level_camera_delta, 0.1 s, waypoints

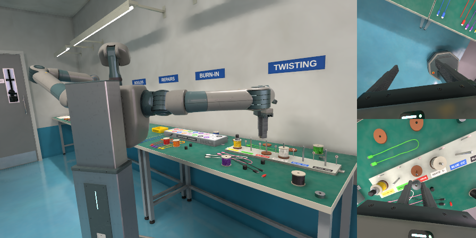R 483 321 1194, -1 100 0, 19 1 -98, 31. L -623 173 1541, 0 100 0, 95 0 -31, 128. Base. Camera 456, -1 16 99, 100 6 0

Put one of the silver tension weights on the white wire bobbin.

R562499457499502498469 L499500500 B500500500
